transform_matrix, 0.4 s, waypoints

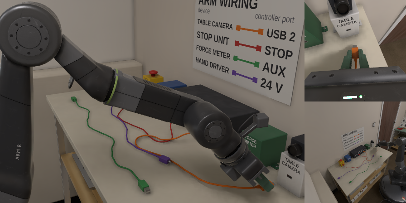R 390 -506 49, 43 -53 -73, -77 -63 0, 17. Base. Camera -271 -520 473, 86 38 -35, 41 -91 0
matrix: 0.467 -0.773 0.430 0.390 -0.566 -0.635 -0.526 -0.506 0.680 0.002 -0.733 0.049; gripper: 0.017
base: 0.000 0.000 0.000

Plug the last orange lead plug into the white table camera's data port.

matrix: 0.560 -0.647 0.518 0.407 -0.475 -0.763 -0.440 -0.519 0.679 0.000 -0.734 0.045; gripper: 0.000
base: 0.001 0.000 0.000
